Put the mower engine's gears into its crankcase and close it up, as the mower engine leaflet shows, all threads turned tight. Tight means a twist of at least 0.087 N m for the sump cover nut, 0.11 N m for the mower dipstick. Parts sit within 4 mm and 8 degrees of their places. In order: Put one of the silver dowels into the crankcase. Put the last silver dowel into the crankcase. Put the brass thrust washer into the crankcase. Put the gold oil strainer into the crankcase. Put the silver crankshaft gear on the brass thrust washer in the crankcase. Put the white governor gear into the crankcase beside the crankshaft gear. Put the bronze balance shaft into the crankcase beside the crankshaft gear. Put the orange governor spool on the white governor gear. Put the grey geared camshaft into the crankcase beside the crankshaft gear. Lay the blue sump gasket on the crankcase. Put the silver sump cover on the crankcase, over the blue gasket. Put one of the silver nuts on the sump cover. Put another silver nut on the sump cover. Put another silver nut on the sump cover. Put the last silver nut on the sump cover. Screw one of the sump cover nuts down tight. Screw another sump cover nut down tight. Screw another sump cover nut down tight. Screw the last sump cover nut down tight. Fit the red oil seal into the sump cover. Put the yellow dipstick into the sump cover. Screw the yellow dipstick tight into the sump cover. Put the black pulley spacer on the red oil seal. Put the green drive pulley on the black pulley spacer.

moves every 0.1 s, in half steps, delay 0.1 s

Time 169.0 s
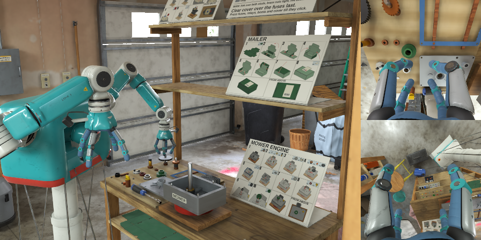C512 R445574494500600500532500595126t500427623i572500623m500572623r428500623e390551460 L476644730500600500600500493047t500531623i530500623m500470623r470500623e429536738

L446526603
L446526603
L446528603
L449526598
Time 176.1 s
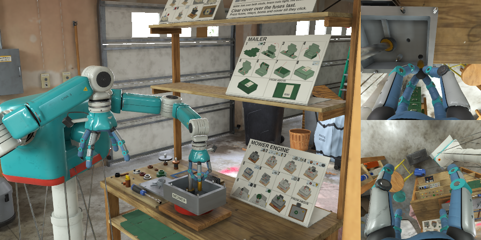C512 R446574494500600500532500595126t500427623i572500623m500572623r428500623e389550460 L518638604500600500600500494013t500514622i514500622m500487622r487500622e488572670

L498526500
hold
hold
hold
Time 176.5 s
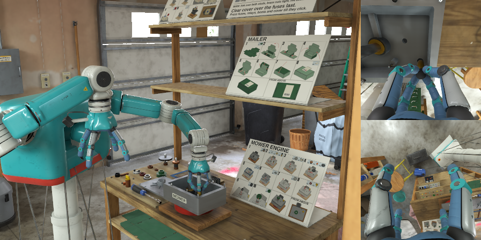C512 R445574494500600500532500595126t500427623i572500623m500572623r428500623e389550460 L517646604500600499600500493013t500514622i514500622m500487622r487500622e488576669

hold
hold
hold
L498496502
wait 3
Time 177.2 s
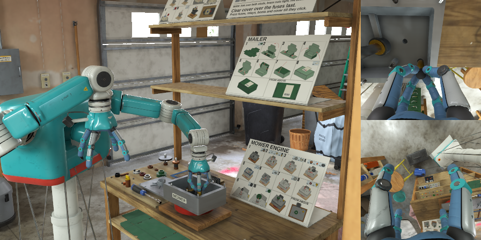C512 R445574494500600500532500595126t500427623i572500623m500572623r428500623e389550460 L517646605500600499600500493013t500514622i514500622m500487622r487500622e488576669

L494504499
L491512498
L491516498
L496514499
L496510499
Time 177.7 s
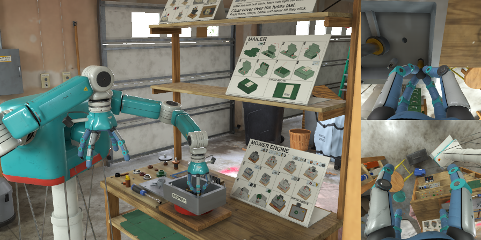C512 R445574494500600500532500595126t500427623i572500623m500572623r428500623e389550460 L516648604500600499600500493013t500514622i514500622m500487622r487500622e487578669

L498506500i483501490m501517490r518501489
L498504500
L498504500
hold
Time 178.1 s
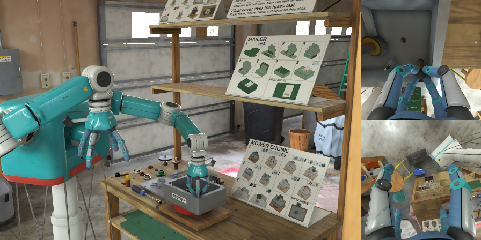C512 R445574494500600500532500595126t500427623i572500623m500572623r428500623e389550460 L516651604500600499600500493013t500514622i514500622m500487622r487500622e487579668

hold
hold
Lt500494497i491501496m500509496r510501495
Lt500499500i499500500m500501500r501500500
Lt500502500i501500500m500499500r499500500
